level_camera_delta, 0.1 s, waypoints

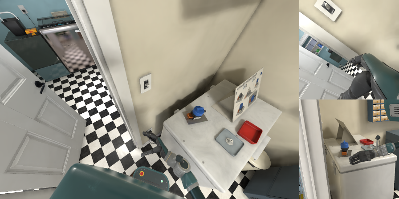R -34 597 151, -100 2 4, 4 7 100, 96, tips 15 -12 123, 21 106 124, 4 106 125, -13 107 122, -28 104 102. Base. Head 17 52. Camera 737, 0 79 61, 100 0 0

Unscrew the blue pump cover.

R500525500 B500500500
